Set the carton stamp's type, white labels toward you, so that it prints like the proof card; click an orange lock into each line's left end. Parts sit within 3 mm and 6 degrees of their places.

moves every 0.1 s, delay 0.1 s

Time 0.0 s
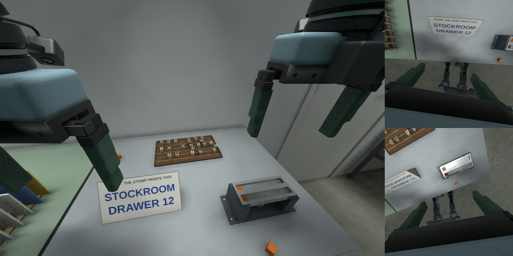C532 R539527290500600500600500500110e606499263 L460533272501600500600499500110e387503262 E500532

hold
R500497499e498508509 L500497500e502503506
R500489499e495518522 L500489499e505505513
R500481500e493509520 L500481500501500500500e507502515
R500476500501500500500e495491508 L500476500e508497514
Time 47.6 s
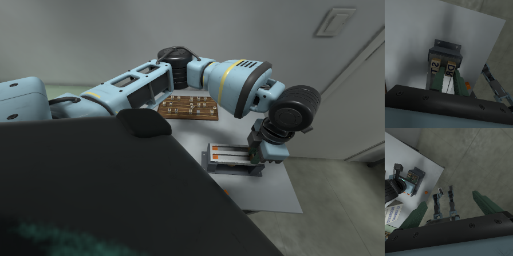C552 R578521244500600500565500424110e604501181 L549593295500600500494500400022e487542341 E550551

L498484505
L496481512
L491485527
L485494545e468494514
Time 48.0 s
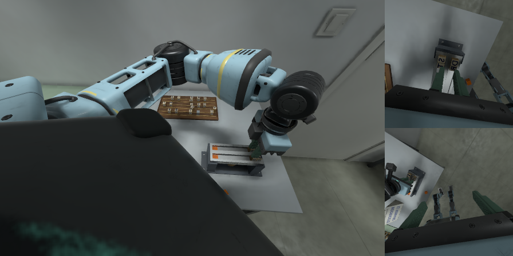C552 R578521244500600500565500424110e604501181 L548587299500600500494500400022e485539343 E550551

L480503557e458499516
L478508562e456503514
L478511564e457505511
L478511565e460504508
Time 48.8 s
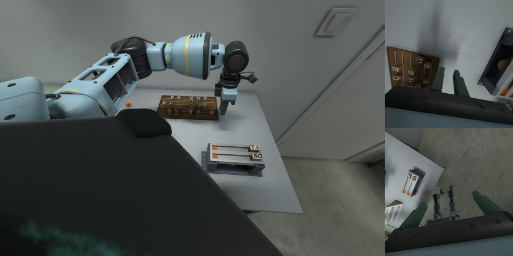C552 R578520244500600500565500424110e604501181 L530593352500600499495499400022e453540351 E550551

L479510565e487501500
L479511564e495503500
L482510557e501502500
L485514545
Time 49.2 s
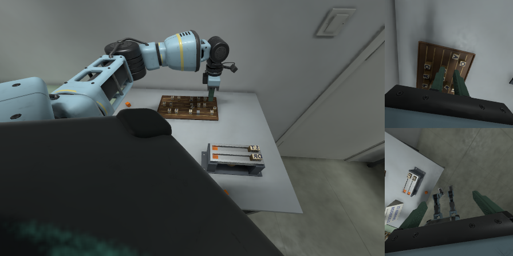C552 R578521244500600500565500424110e604501181 L520597380500600499495499400022e448542351 E550551

L490514532
L495513519
L498511510
L500509504
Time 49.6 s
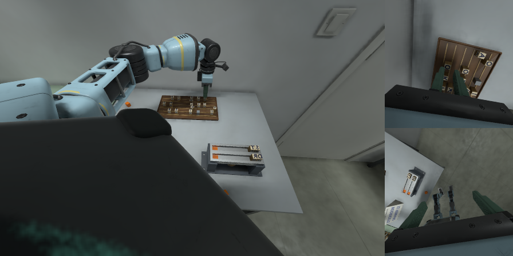C552 R578521244500600500565500424110e604501181 L516603392500600499495499400022e450544351 E550551

L501506501
hold
L500500499
hold
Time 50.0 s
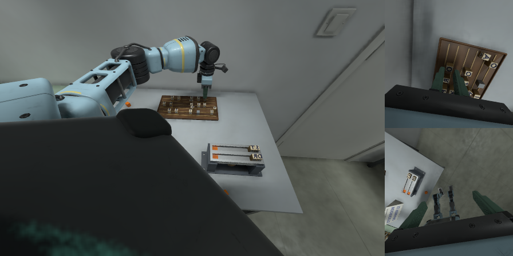C552 R578521244500600500565500424110e604501181 L516605392500600500495500400022e450545351 E550551

hold
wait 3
L500506501500500500504
L500513501
L500516500
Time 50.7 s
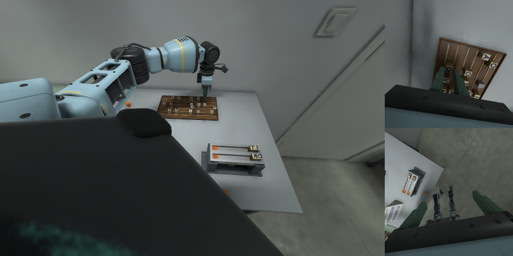C552 R578521244500600500565500424110e604501181 L516606392500600500495500400025e450545351 E550551

L500514500
L500508500
hold
hold
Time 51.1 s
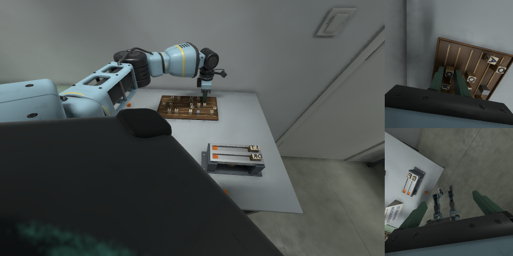C552 R578521244500600500565500424110e604501181 L516612392500600500495500400026e451548351 E550551

hold
L500500501500500500474
hold
hold
hold
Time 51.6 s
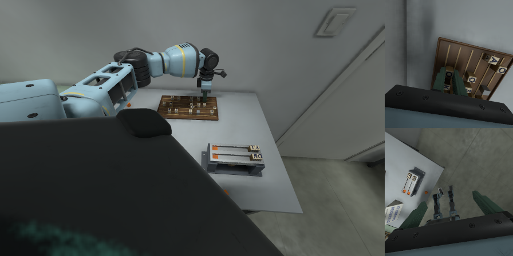C552 R578521244500600500565500424110e604501181 L516612392500600500495500400017e451548351 E550551

L500496500
L500489500
L501481498
L501474496
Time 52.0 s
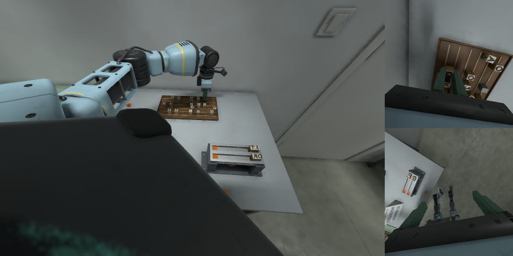C552 R578521244500600500565500424110e604501181 L516609392500600500495500400017e451547351 E550551

L505471484e494486501
L511474466e493487501
L516479450e495490501
L519484440
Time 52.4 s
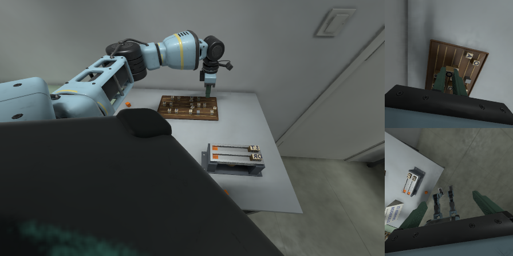C552 R578521244500600500565500424110e604501181 L519597382500600500495500400017e448542351 E550551

L520486436
L520487436
L521487435
L521487434e522495499
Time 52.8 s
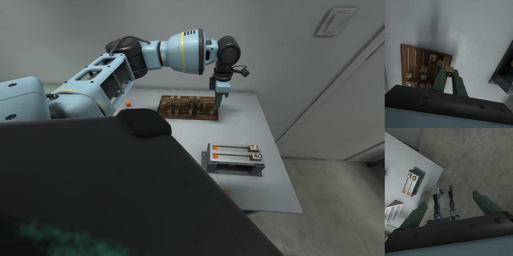C552 R578521244500600500565500424110e604501181 L528591355500600500495500400017e450540351 E550551

L521487434e530493497
L521487435e535494495
L521488436e538495493
L520490438e542495490
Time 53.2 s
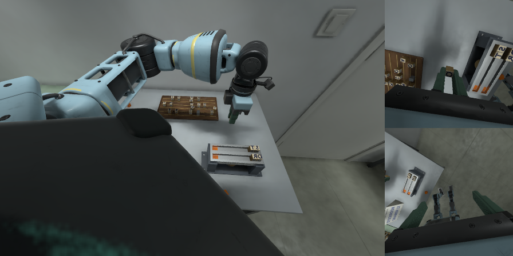C552 R578521244500600500565500424110e604501181 L537586327500600500495500400017e461538350 E550551

L518494444500501500500e539496489
L514502455
L509509471
L504514487
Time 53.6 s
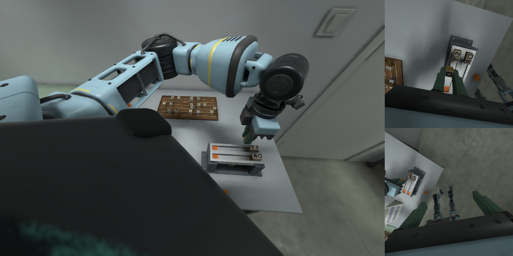C552 R578521244500600500565500424110e604501181 L544584305500600501494501400017e477537346 E550551

L502514497
L500511500
L500506501
hold
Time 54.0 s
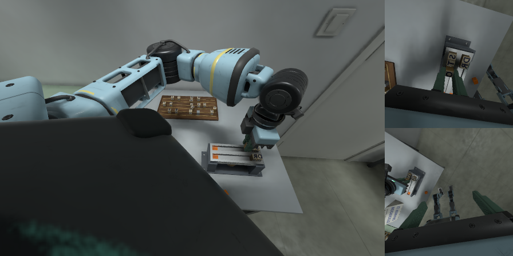C552 R578521244500600500565500424110e604501181 L545590303500600500494500400017e480540345 E550551

hold
L500500500
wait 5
L500501500
L500503499
L500505499
L501505500
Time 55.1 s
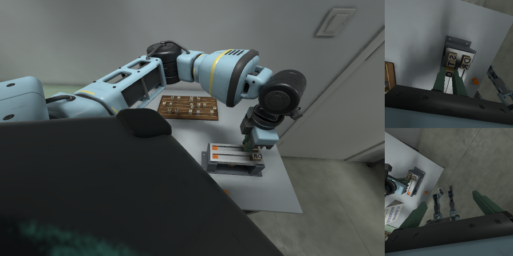C552 R578521244500600500565500424110e604501181 L545590303500600500494500400017e480540345 E550551

L501505500
L502505500
L503505500
L502504500
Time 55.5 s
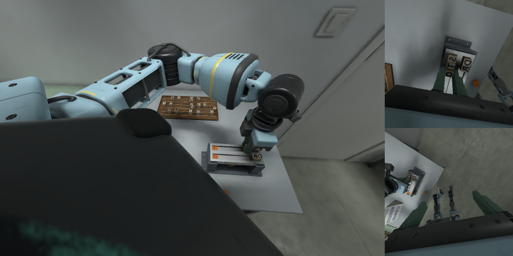C552 R578521244500600500565500424110e604501181 L546593303500600500494500400017e480542345 E550551

hold
hold
hold
L500500500500500500510
L500500500500500500505
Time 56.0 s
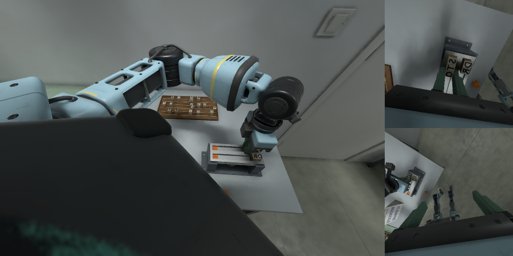C552 R578521244500600500565500424110e604501181 L546594303500600500494500400017e481542345 E550551

hold
hold
L500496500
L500489500
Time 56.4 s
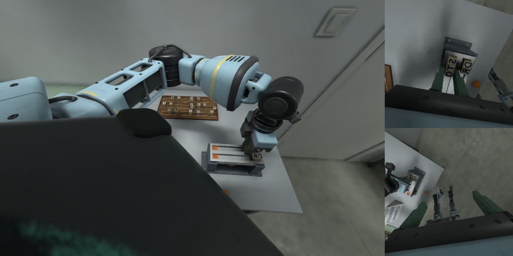C552 R578521244500600500565500424110e604501181 L546594303500600500494500400022e481542345 E550551

L499484505500497500500
L497482513500492500500
L495486524500480500500e485491506
L493495532500464500500e479494508
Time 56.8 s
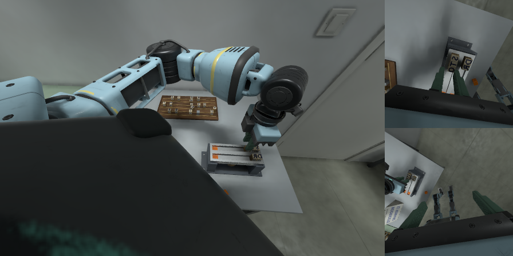C552 R578521244500600500565500424110e604501181 L545588306500600500499500400022e479539345 E550551

L492503537500453500500e477499508
L492507537500449500500e478503507
L493507536500448500500e479504506
L492508536500448500500e480504505
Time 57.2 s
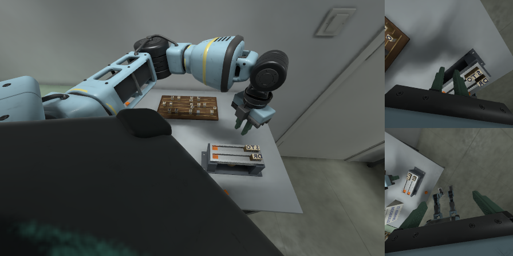C552 R578521244500600500565500424110e604501181 L542587321500600500558500419022e470538348 E550551

L492508536500449500500e482503504
L493508536500449500500e484503503
L493508536501449500500e487505502
L493508536501449500500e487503502
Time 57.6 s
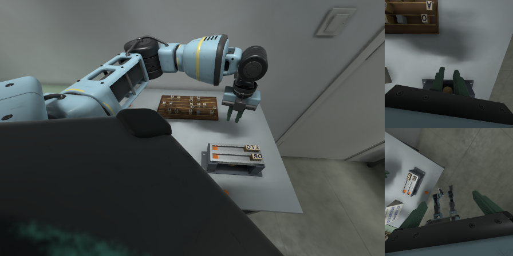C552 R578521244500600500565500424110e604501181 L539591336500600499598500483022e463540350 E550551

L492509536500449500500e489502502
L492508536500449500500
L492508536501448500500
L493509536501448500500
